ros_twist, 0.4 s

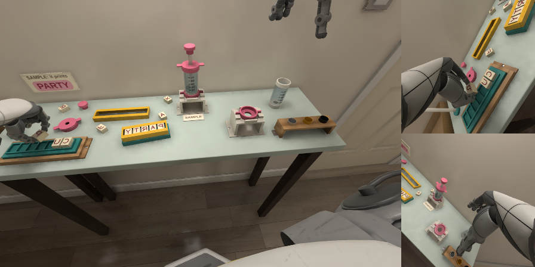R 439 -352 337, 0 0 -100, 100 0 0, 104, tips 9 -10 133, 25 112 135, 7 113 135, -11 113 131. L 599 290 78, 21 23 -95, -82 57 -4, 13, tips 15 -31 134, 17 -71 135, 7 -49 68, -11 -46 60. Base. Camera 127 -28 449, 62 -24 -75, -35 -94 0

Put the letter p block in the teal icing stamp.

right_twist: {linear: {x: 0.000, y: -0.001, z: 0.000}, angular: {x: 0.00, y: 0.00, z: 0.00}}
right_gripper: {position: 0.104}
right_thumb: {thumb_x: 0.000, thumb_y: 0.000, thumb_z: 0.000}
right_index: {index_x: 0.000, index_y: 0.000, index_z: 0.000}
right_middle: {middle_x: 0.000, middle_y: 0.000, middle_z: 0.000}
right_ring: {ring_x: 0.000, ring_y: 0.000, ring_z: 0.000}
left_twist: {linear: {x: -0.009, y: -0.011, z: -0.007}, angular: {x: 0.01, y: 0.09, z: 0.56}}
left_gripper: {position: 0.000}
left_thumb: {thumb_x: 0.000, thumb_y: 0.000, thumb_z: 0.000}
left_index: {index_x: 0.000, index_y: 0.000, index_z: 0.000}
left_middle: {middle_x: 0.000, middle_y: 0.000, middle_z: 0.000}
left_ring: {ring_x: 0.000, ring_y: 0.000, ring_z: 0.000}
cmd_vel: {linear: {x: 0.000, y: 0.000}, angular: {z: 0.000}}
